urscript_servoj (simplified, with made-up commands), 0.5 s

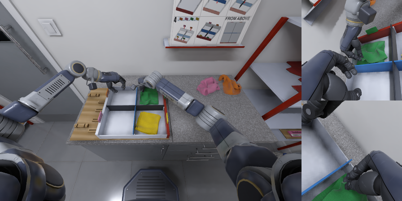R joints 4 57 -62 62 31 -55 26, 635 58 77, 10 5 -99, 89 44 11, 0, tips 14 41 126, 23 48 125, 9 51 127, -10 43 56, -22 42 51. L joints 55 76 -84 79 105 -55 -44, 567 187 158, 9 -15 -98, -52 84 -18, 28, tips 15 -25 124, 24 -68 125, 6 -69 125, -10 -41 66, -21 -39 59. Torso joints 651. Base. Head 0 52. Camera 110 2 635, 61 0 -79, 0 -100 0
right: servoj([0.0734, 1.0019, -1.0847, 1.0766, 0.5441, -0.9596, 0.4463])
right: rq_move(255)
right: set_thumb([0.014, 0.041, 0.126])
right: set_index([0.023, 0.048, 0.125])
right: set_middle([0.009, 0.051, 0.127])
right: set_ring([-0.010, 0.043, 0.056])
right: set_little([-0.022, 0.042, 0.051])
left: servoj([0.9520, 1.3192, -1.4719, 1.3831, 1.8404, -0.9651, -0.7643])
left: rq_move(180)
left: set_thumb([0.015, -0.025, 0.124])
left: set_index([0.024, -0.068, 0.125])
left: set_middle([0.006, -0.069, 0.125])
left: set_ring([-0.010, -0.041, 0.066])
left: set_little([-0.021, -0.039, 0.059])
set_torso([0.651])
set_base([0.000, 0.000, 0.0000])
set_head([-0.0004, 0.9076])

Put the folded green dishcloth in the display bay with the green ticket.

right: servoj([0.0444, 1.0071, -1.0950, 1.0339, 0.4882, -0.9142, 0.5246])
right: set_thumb([0.017, 0.067, 0.116])
right: set_index([0.021, 0.037, 0.120])
right: set_middle([0.005, 0.037, 0.120])
right: set_little([-0.021, 0.042, 0.051])
left: servoj([0.9520, 1.3205, -1.4711, 1.3837, 1.8410, -0.9659, -0.7631])
left: rq_move(179)
set_base([0.000, 0.000, -0.0001])
